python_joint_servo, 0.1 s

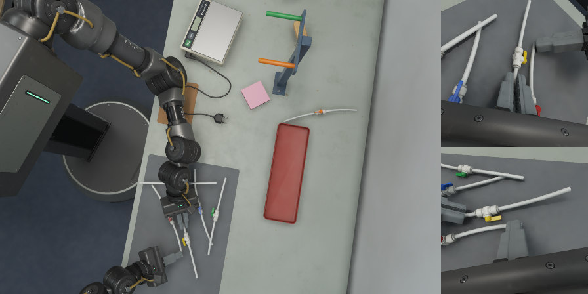R joints 44 46 -74 100 -22 -21 -115, 565 -176 17, 53 52 -67, 70 -71 -1, 0. L joints 32 11 -53 89 -36 -38 -120, 536 -79 20, 41 -64 -65, -71 -67 21, 5. Torso joints 798. Base. Camera 576 93 1175, -4 10 -99, 89 46 1
right.servo_j([0.773, 0.798, -1.294, 1.740, -0.388, -0.375, -2.009])
right.gripper.move(0.000)
left.servo_j([0.564, 0.185, -0.929, 1.548, -0.628, -0.671, -2.097])
left.gripper.move(0.005)
torso.move(0.798)
base.move(0.000, 0.000, 0.000)

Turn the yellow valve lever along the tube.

right.servo_j([0.780, 0.786, -1.293, 1.731, -0.395, -0.378, -2.005])
left.servo_j([0.562, 0.180, -0.914, 1.541, -0.650, -0.667, -2.060])
left.gripper.move(0.006)
